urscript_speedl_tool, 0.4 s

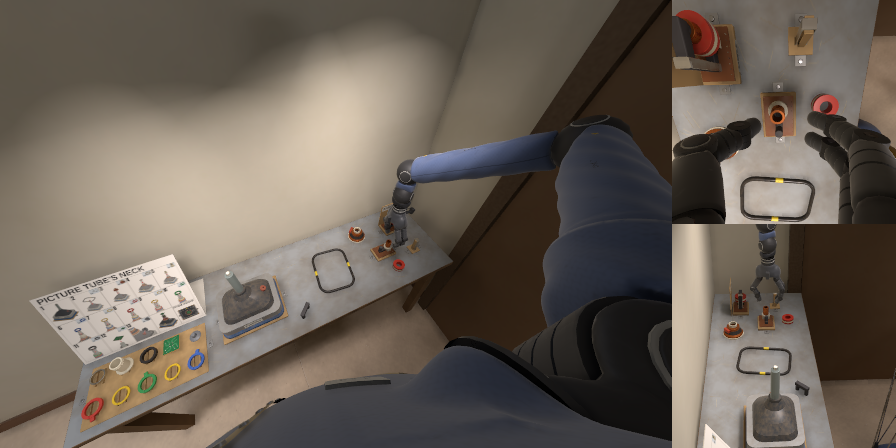R 264 838 660, 2 100 -1, 34 -2 -94, 59, tips 0 -42 177, 15 40 178, -15 40 178. Base. Camera 971, 0 75 66, 100 0 0

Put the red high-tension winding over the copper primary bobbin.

speedl(in_tool([0.013, 0.089, 0.000, 0.01, -0.01, 0.68]), a=5)
rq_move(142)
set_thumb([0.000, 0.000, 0.000])
set_index([0.000, 0.000, 0.000])
set_middle([0.000, 0.000, 0.000])
set_base([0.000, 0.000, 0.000])
